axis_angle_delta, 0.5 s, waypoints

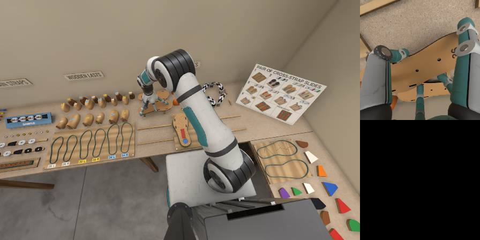R 596 290 64, 0 0 -100, 94 34 0, 83, tips 0 -48 147, 101 -33 139, 29 40 146, -29 41 147, -102 -33 138. Base. Camera 9 180 862, 48 -7 -87, -15 -99 0

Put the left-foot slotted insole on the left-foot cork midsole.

position: -9.5 -8.2 1.8; rotation: 0.00 0.01 1.00 38.4; gripper: 6.8; thumb: 0.0 0.4 0.0; index: 0.1 -0.1 -0.1; middle: -0.2 -0.3 -0.1; ring: 0.2 -0.4 -0.1; little: -0.5 -0.2 -0.4
base: 0.0 0.0 0.0
